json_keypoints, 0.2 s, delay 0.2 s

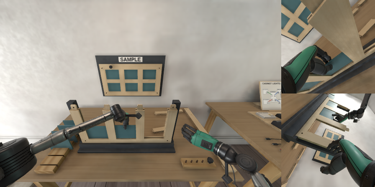R 490 -290 991, 94 -12 -31, 16 98 8, 67, tips 15 6 124, 21 88 126, 4 87 126, -13 88 122, -28 90 109. L 574 99 951, 1 5 -100, -100 5 0, 2, tips 15 -36 124, 24 -53 126, 6 -53 125, -10 -43 56, -22 -42 51. Base. Head 0 24. Camera 112 0 1424, 90 0 -44, 0 -100 0
{"right": {"points": [377.3, -274.7, 1027.9, 483.6, -332.4, 987.2, 497.1, -247.0, 994.0], "thumb": [15.2, 5.8, 124.2], "index": [21.3, 87.7, 125.6], "middle": [4.3, 87.5, 125.7], "ring": [-12.6, 88.2, 121.8], "little": [-27.7, 89.6, 109.1]}, "left": {"points": [573.4, 92.6, 1071.1, 563.2, 99.3, 951.3, 585.3, 98.3, 951.4], "thumb": [15.0, -35.8, 124.4], "index": [23.7, -53.3, 125.8], "middle": [5.6, -52.6, 125.1], "ring": [-9.8, -42.7, 55.6], "little": [-21.8, -41.9, 51.1]}, "base": [0.0, 0.0, 0.000], "head": [-0.002, 0.418]}

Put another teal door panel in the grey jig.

{"right": {"points": [377.2, -274.7, 1027.9, 483.5, -332.4, 987.2, 497.0, -246.8, 994.0], "index": [21.3, 88.4, 125.6], "middle": [3.8, 88.3, 125.7], "ring": [-12.6, 88.7, 121.8], "little": [-27.6, 89.6, 109.3]}, "left": {"points": [573.5, 93.1, 1061.5, 564.5, 99.8, 941.6, 584.5, 98.9, 941.7], "thumb": [15.0, -42.7, 122.3], "index": [22.7, -49.2, 124.8], "middle": [5.6, -47.7, 122.7], "ring": [-10.0, -42.5, 55.6], "little": [-21.4, -41.4, 51.5]}, "base": [-0.1, 0.0, 0.000]}
